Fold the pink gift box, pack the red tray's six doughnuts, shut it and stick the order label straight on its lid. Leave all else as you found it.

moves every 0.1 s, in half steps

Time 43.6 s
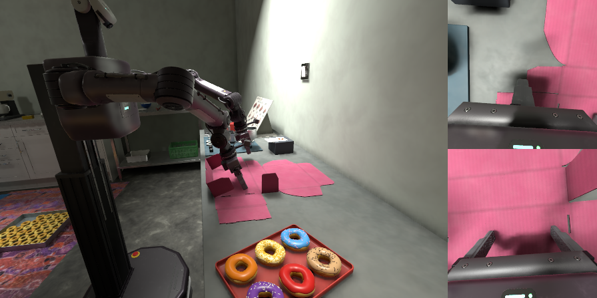C518 R517609453538593503510500400110e470507389 L532601520525597502509500400000e456501551

L504502502
hold
hold
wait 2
L503502497
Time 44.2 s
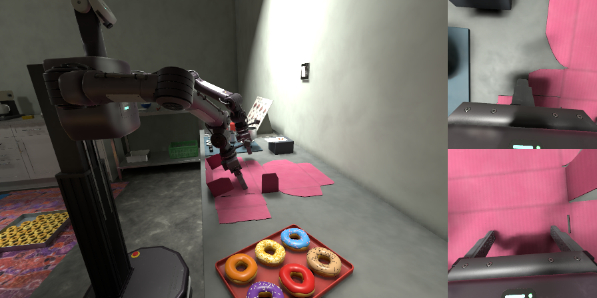C518 R517609453538593503510500400110e470507389 L532602520526597502510500400000e456502551

L504504496
hold
hold
hold
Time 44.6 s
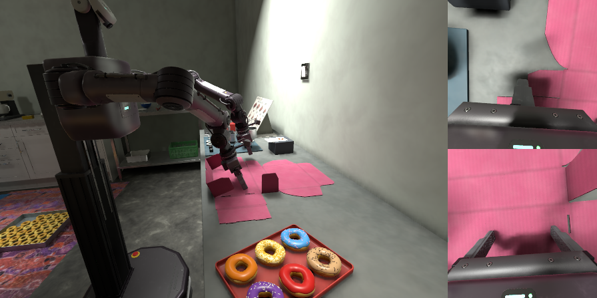C518 R517609453538593503510500400110e470507389 L533602520526597502510500400000e456502550

L499516499
L499532499
L501540499
L503536497
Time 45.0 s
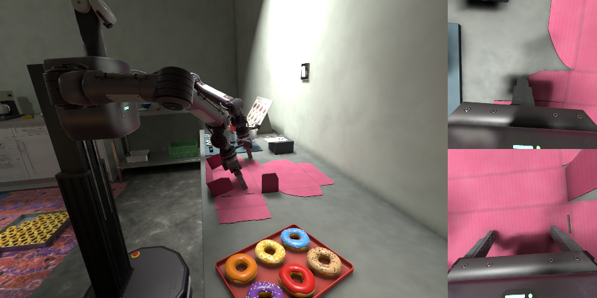C518 R517609453538593503510500400110e470507389 L533609519526597502510500400000e457505549

L500522489
L501502480
L501484477e508486488
L501464477
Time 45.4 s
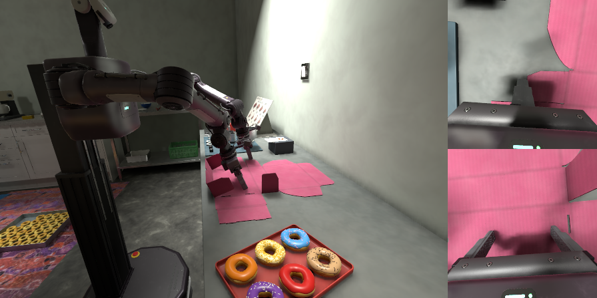C518 R517609453538593503510500400110e470507389 L533608518526597504510501401000e458505547

L503446468
L503446465494502500500
L500478489483504499500
L496520522472504499500
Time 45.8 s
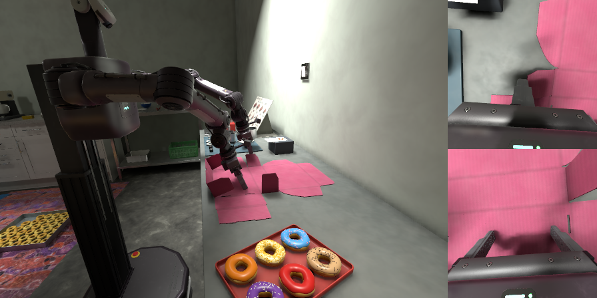C518 R517609453538592504510500400110e470507389 L533601517526596496509494401000e457501549

L496550528468504497500
L499554514466504496500
L500534492473504497500
L502506476483502499500
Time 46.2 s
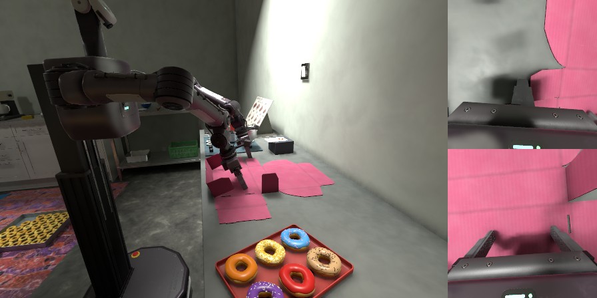C518 R517609453538593503510500400110e470507389 L533609518527593475506472404000e451508557

L504484469492502500500
L504466475
L504456466
L505458455
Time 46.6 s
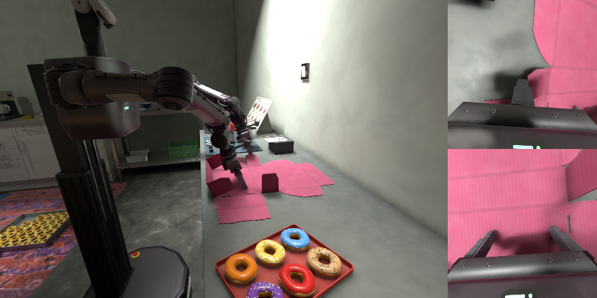C518 R517609453538592503509500400110e470507389 L534602515528592474506471405000e451506558

L506464435
L508474420500502500500
L509486418504500499500
R497522497 L508500417506500500500
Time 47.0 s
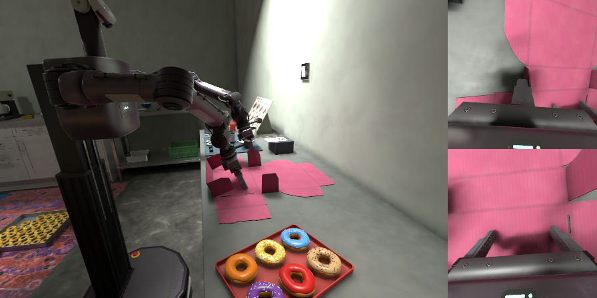C518 R517609453538592503509500400110e470507389 L535596499528592474506472404000e455504553

L508522417507500502500
L509528424e530510438
L507528442
L503532459
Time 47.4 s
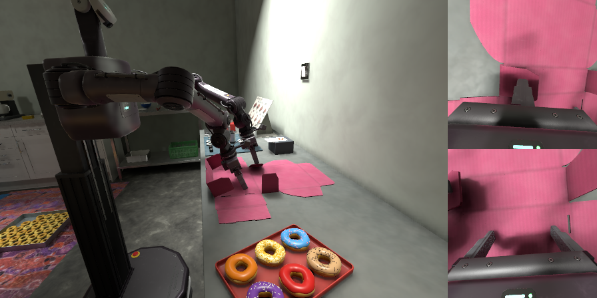C518 R517609453538593503509500400110e470507389 L536603484527593477506475403000e461506540

L501536472
L502530482503500500500
L503500497514498498500
L504468510524496497510
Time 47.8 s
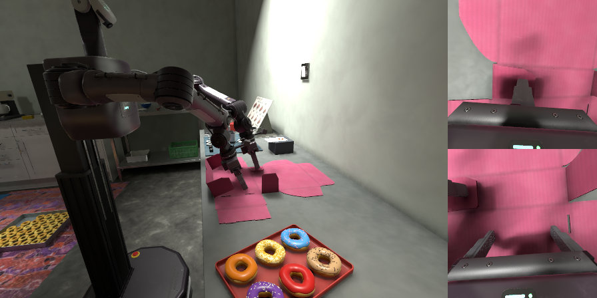C518 R517609453538592503509500400110e470507389 L537605481529595484507481402000e463509534

L503450521526496498507
L503446530521496499516
L503444536517498501500
L501444540513498502528
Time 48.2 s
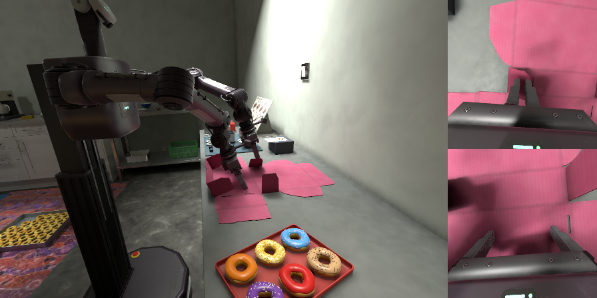C518 R517609453538592503509500400110e470507389 L538593488529596499509497400010e464500532

L502442544508498503500
L501446543506500503500
L500468527
hold
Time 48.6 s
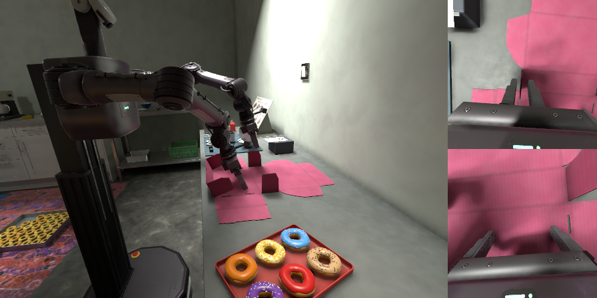C518 R517609453538592503509500400110e470507389 L538584495528596503509500400027e462494536

hold
hold
hold
L500500500
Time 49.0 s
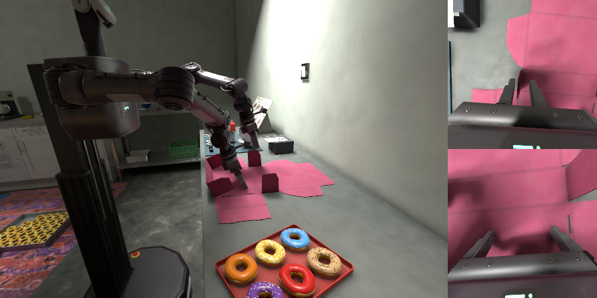C518 R517609453538592503509500400110e470507389 L538584495528596503509500400028e462494536

hold
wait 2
L504514507491500505497
L508530512481500509500
L508540509487500507500
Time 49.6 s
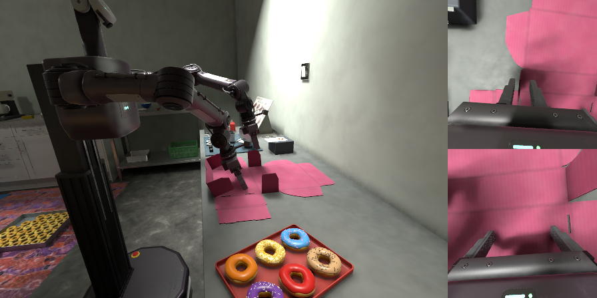C518 R517609453538592503509500400110e470507389 L539587496524597496510494401028e462497537

L510544502
L510544496500500500497
L509542495
L506524497499500499497
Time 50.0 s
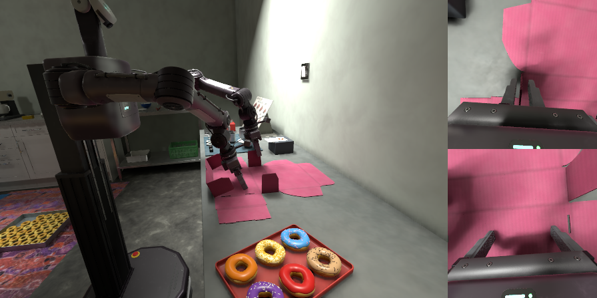C518 R517609453538592503509500400110e470507389 L541597496523597494510492401022e464503534

L501508499
L501500501500500500497
hold
L500500500500500500497
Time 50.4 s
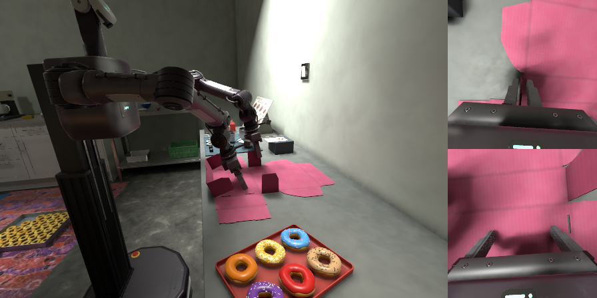C518 R517609453538592503509500400110e470507389 L541597496523597494509492401016e464503533

hold
L500500500500500500497
hold
L499500499500500500497
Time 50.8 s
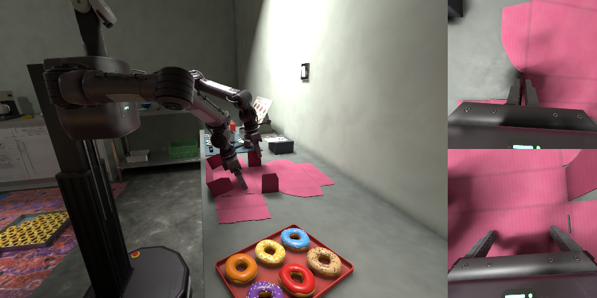C518 R517609453538592503509500400110e470507389 L541597496523597494509491401010e464503533

hold
L499500499500500500497
hold
hold
L497498497
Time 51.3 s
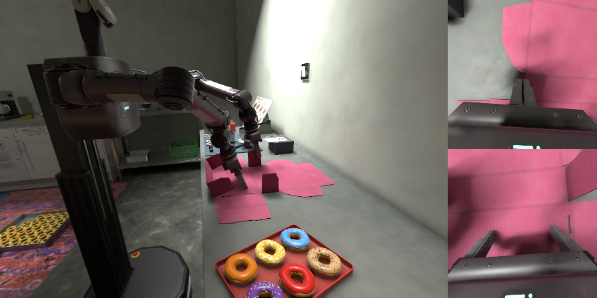C518 R517609453538592503509500400110e470507389 L541597497524597494509492401002e464503533

L485488495500502497500
L469478493502502493507
L458472493503504494500
L454472491503504497500e488476528
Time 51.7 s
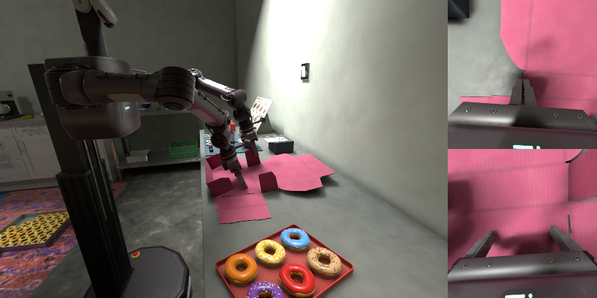C518 R517609453537593504510500401110e470507389 L537595496530595497508494400003e461500541

L454476488503504497500e489476521
L452480487503504497507
L454484488502502496500
L454492488500504494500
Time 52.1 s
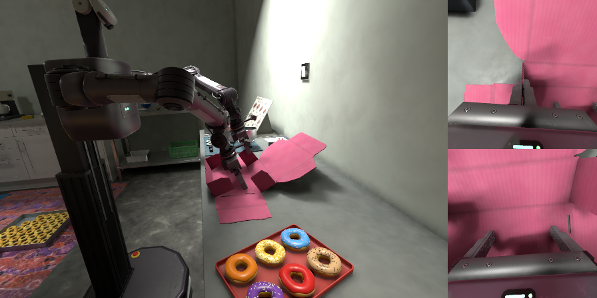C518 R517609453537593504511500401110e470507389 L527592496535594500507497400003e458497546

L454500488502504493500
L454506488502504493500
L454514488500504494500
L455522490500504494500
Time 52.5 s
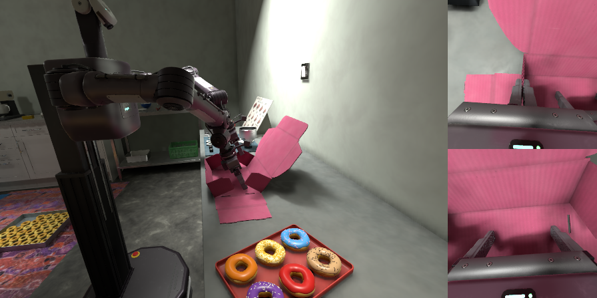C518 R517609453537593504511500401110e470507389 L519593495542591501507498400003e455497551

L458528490503504494500
L464532490503504494500
L475538490500504492500
L488540492500504489500
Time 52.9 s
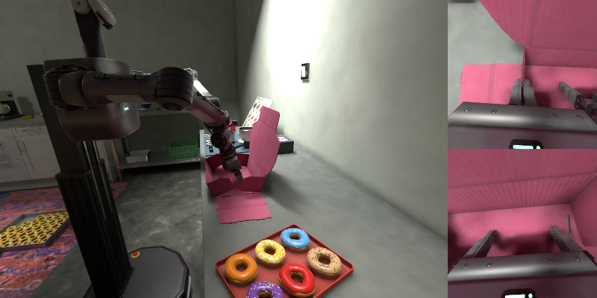C518 R517609453538593504511500401110e470507389 L512598494549587503506500400003e455500553

L503540494501502486500
L513542496501502486500
L513538499500502492500
L510542499
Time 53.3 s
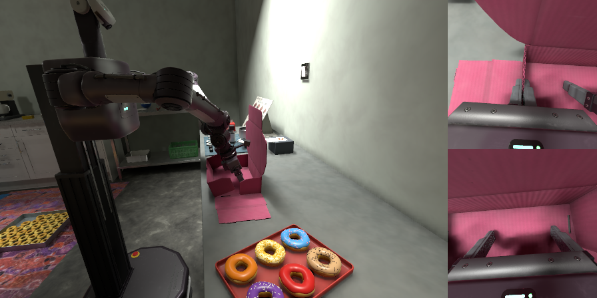C518 R517609453538592504509500400110e470507389 L513602493555584503506500400003e455504552

L506548497
L503552497500502492500e507520490
L497548497
R495516494500500503471
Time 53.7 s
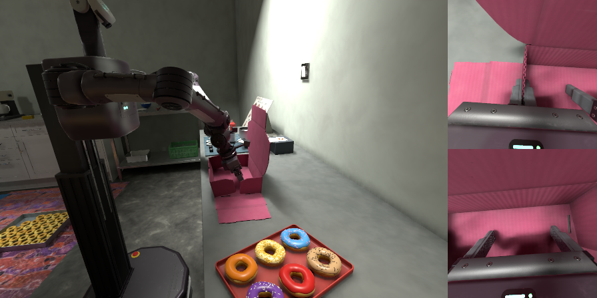C518 R517609453538592503509500400110e471507389 L515605494553585503506500400003e456504551

R489478485500500506500 L492532497
R481434474501500507460 L490522495
R483404464504500504460 L489518497
R481408452507498505460e480444431
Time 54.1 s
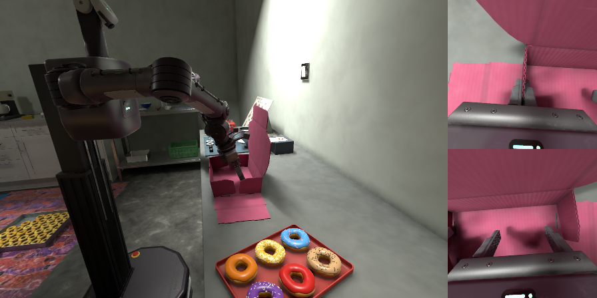C518 R515597448535594504509501400080e469500381 L515605493552585502505500400003e456504551

R487420436511498506460
R495434421517498506460
R500452411520496506461
R500466405520496506471
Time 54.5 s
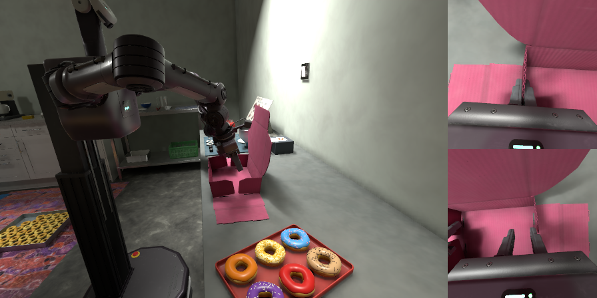C518 R513583432531594516511513401023e458493359 L515605493554584502505500400003e456504551

R504480404520496506500
R507494401521496508500
R507502398521496508500e437512444
R507506398518496508494
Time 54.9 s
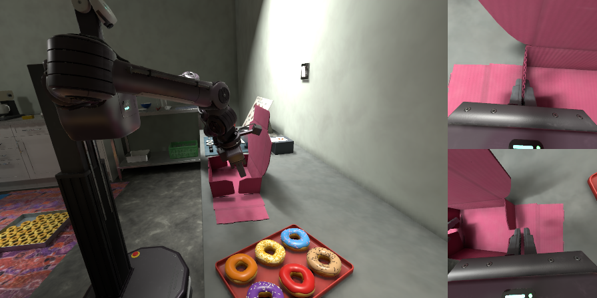C518 R514581409525592531513529405006e442495341 L515605493554584502505500400003e455504552

R510504399518496508500
R508506406518496508500
R505504444513498505500
R502500485
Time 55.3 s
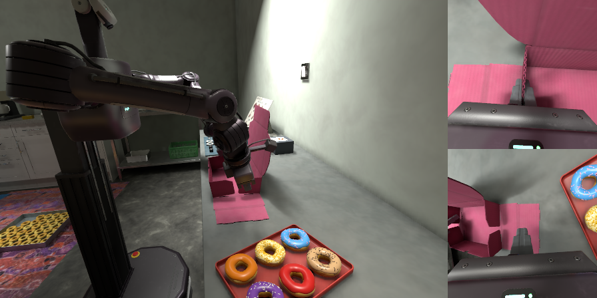C518 R516582390520588544514542410000e434498335 L515605493554584503505500400003e455504552

hold
R498498504
hold
hold
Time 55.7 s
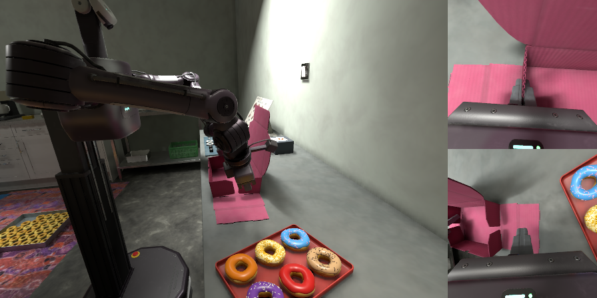C518 R516582390520588544514541410000e434498335 L515605493554584503505500400003e455504552

R496514496 L492522500502500490490
R493528490501500501500 L492522500500500489500
R492532486 L493522501492500488500
R492532486503502500500 L491522502484500488500
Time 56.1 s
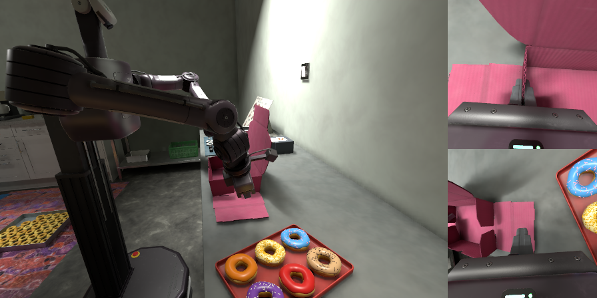C518 R515588388519588544513543410000e434500335 L515605493554584499505496400003e455504553

R493532487 L491522502479500489500
R495528491503500500500 L491522502478500488500
R495522510506500500500 L491522502478498488500
R496514528506500500500 L491522502481498488500e469534534
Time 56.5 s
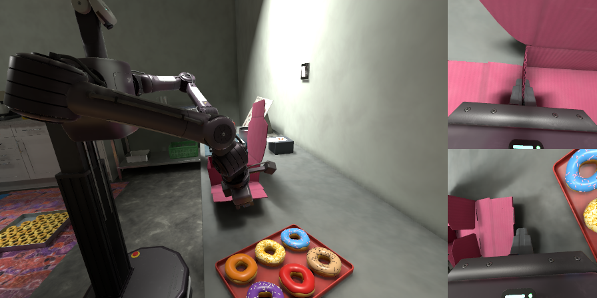C518 R514594388519586547512546412000e433502334 L515605494555582485504479402002e449504561

R496510537506500500500 L493520501489496488500e479534522
R496508537506500500500 L492520500
R498502524504500499500 L492522497507496490500
R499490517 L492524497514498492500
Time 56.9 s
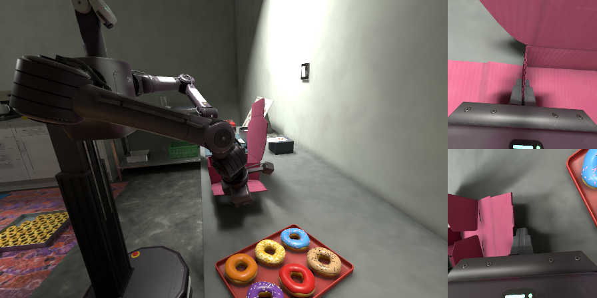C518 R514594393520584550512549414000e434503335 L515605494555582486505481402002e447506563

R498486518500500494500 L492526494517498492500
R500484524500500492500 L492528494517498492500
R504474537503502489500 L492530497517498492500
R506466548502504485500 L492530497517498492500
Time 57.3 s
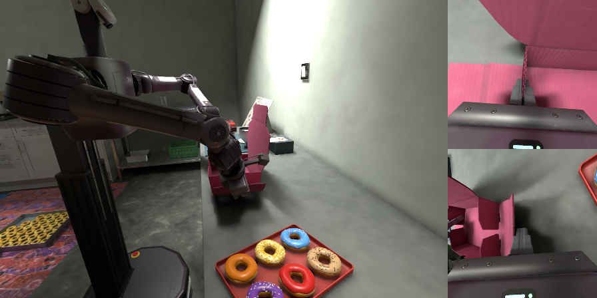C518 R514590399526582551515549414000e433503334 L515605493554584497505494400002e452506557

R503464557498504483500 L490532498517500492500
R500464562495506483500e503490503 L490532498517500492500
R497466562488506484500 L490532501512500492500
R496472566485506487500 L490532501
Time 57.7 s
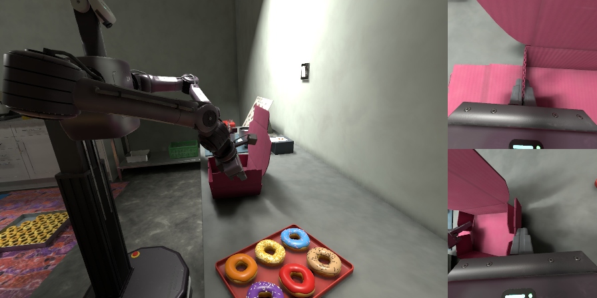C518 R514582412539581544516541410000e433501334 L515605493554584503505501400002e455507553

R494478568481506488500
R494484565478506491510
R496488564473508492506
R495492562472508493515e582474574
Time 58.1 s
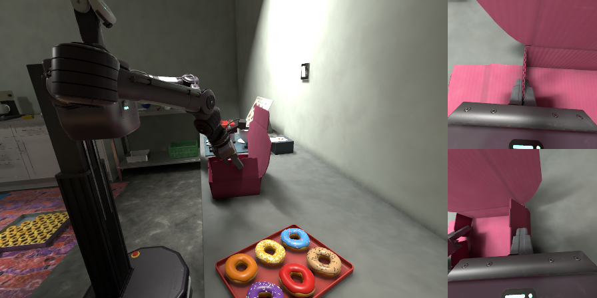C518 R513579426547584527514523404000e445498343 L515605493554584503505501400002e455507552

R493500555472508496500
R495508542475506496539
R499514523482504498500
R498516504489504500540
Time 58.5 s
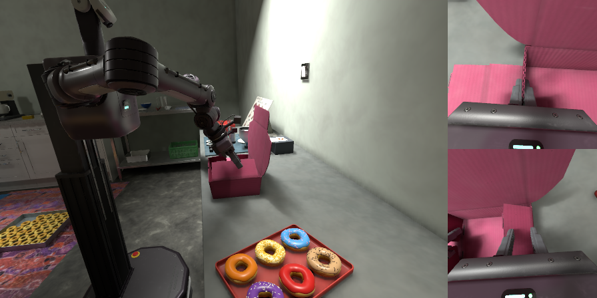C518 R513581433550586510510506401039e458495358 L515605493554584504505501400002e455507552

R499518496492502500500
R499520493492502500524
R500524492493502501500
R500528497
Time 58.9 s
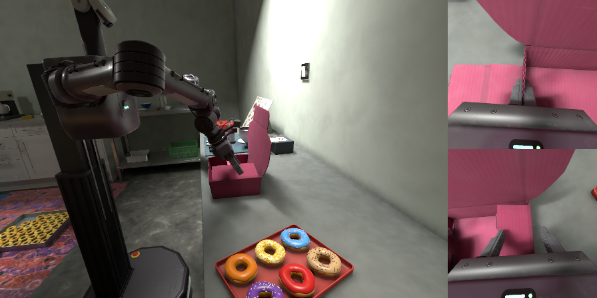C518 R513585432550586505508501400070e461496361 L515605493554584504505501400002e455507552

R500536497496502501500
R500540497496502501497
R499542501494500500500
R500542503492500500500
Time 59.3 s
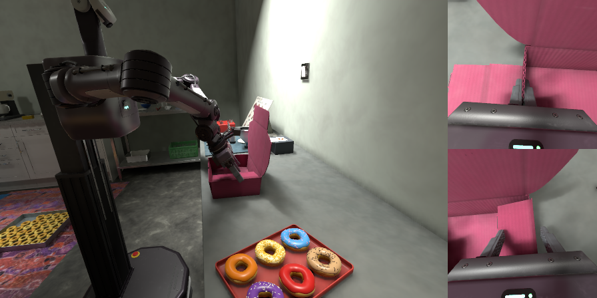C518 R513593432550586502508498400070e462500364 L515605493554584504505501400002e455507552

R499544501490500501488e517516533
R500544497489500500478e517514533
R500544492486500499500
R498546491487498501490
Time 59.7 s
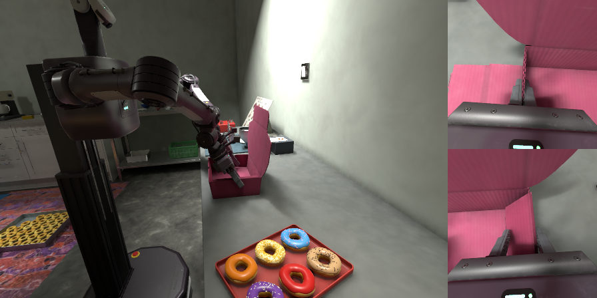C518 R513600431552585495507489401046e465502371 L515605493554584503505501400002e455507552

R498552486491498502490
R498558483493500504490
R498548480491502505490
R497534479491502505490
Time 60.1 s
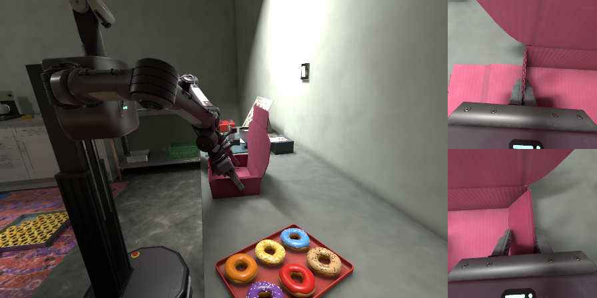C518 R513602431553585496508490401043e465504370 L514605493554584503505501400002e455507552

R497528479491502505490
hold
R498524483491500505490
R496522484493502504490
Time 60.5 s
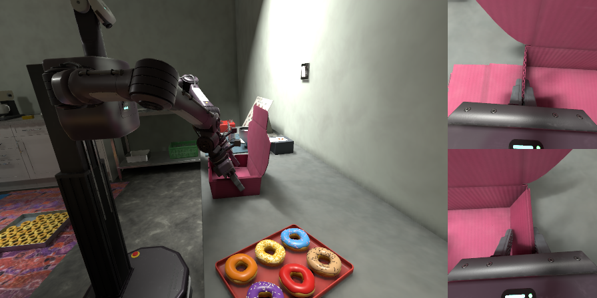C518 R514603430552586497509491401037e465504369 L514605493554584503505501400002e455507552

R496520487503502503490
R496518490513502505490 L491530502506500492526
R495516491518502505490 L491526502
R496512493518502505490 L493522501
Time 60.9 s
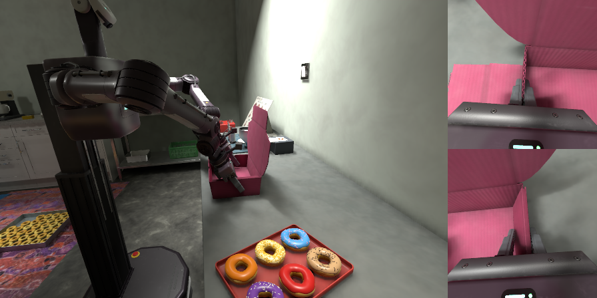C518 R513603430550586509508506400027e461505361 L514605493554584503505501400008e455507552

R496510496511500503490 L493520501
R496506498503500500490 L493520501
R496506498499500501490
R496506501500500503490
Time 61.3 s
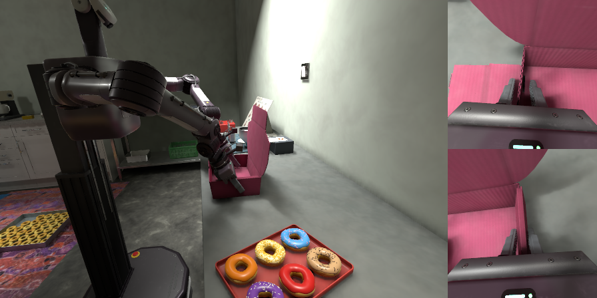C518 R514604429550586511508508401019e459505359 L514605493553584504504503400028e455507552

R494506503501500501490
R496506504501500501491
R494506505503500503492
R495504507503498503492
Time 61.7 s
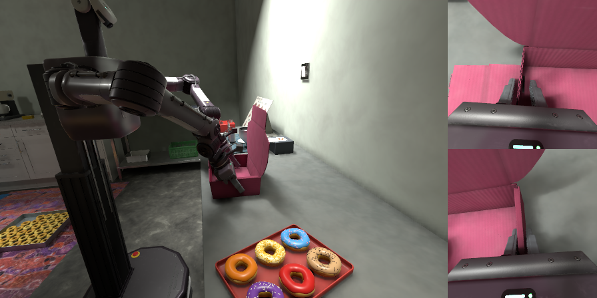C518 R514604428550586510508507401012e459505359 L514605493554584505504503400028e455507552

R494504508504498502493
R495504507506500500494
R495504507507500502495
R495504510510498502495
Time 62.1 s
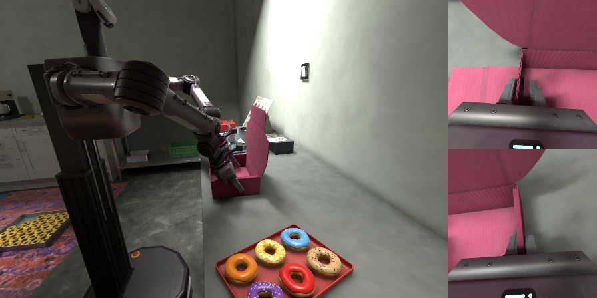C518 R513604428550586507507503400010e460505360 L514606493554584505505503400028e455507551

hold
hold
hold
R495504507
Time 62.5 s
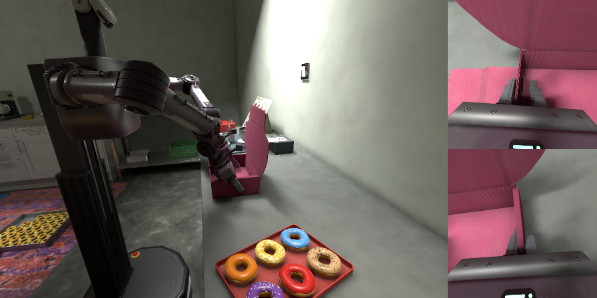C518 R513604428550586507508503400009e460505361 L514606493555584505505503400028e455508551

hold
hold
R496506504504500502507 L484500501
R497508500496500501500 L475482499
R497508497494502500500 L468452497
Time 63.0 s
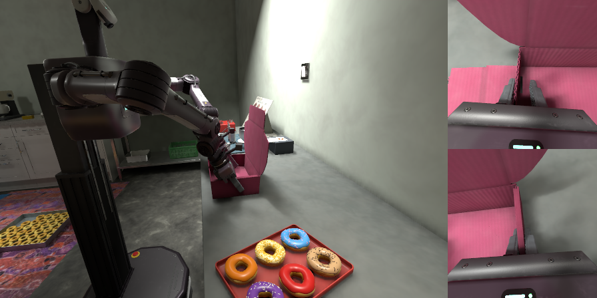C518 R513604429550586506509501400009e461505362 L511604493555583505505503400028e455507553

R496512496497504500507 L460426501499500496497
R496516496499502501500 L463422510494500503500e477458534
R496520496 L472432523488500511500
R496524496e505506514 L487446539482502519500
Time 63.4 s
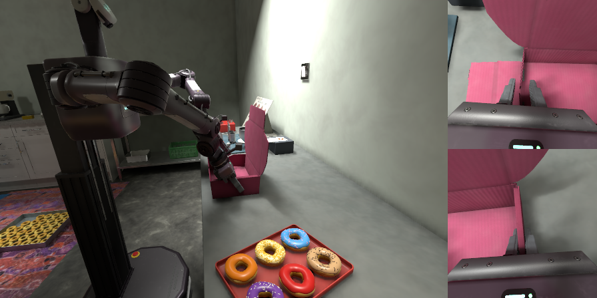C518 R513604429550586505509500400010e461505362 L504589495554584501505498400025e449499561

R496528496 L498458554476504524497
R496532496 L502470564472504523500
R497536494 L501480572471504521497
L502490582471506519500
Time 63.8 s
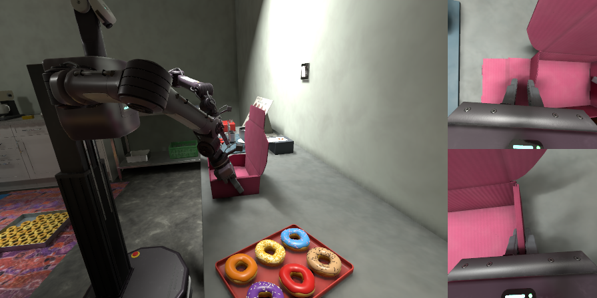C518 R513605429549587505509500400010e462505363 L503581509538591482503479402019e431497576

R499530496 L500500589471506516497
R499520496 L498516589474506513500
R499510496 L498528581477506510497
R499508496 L496548564484504506500
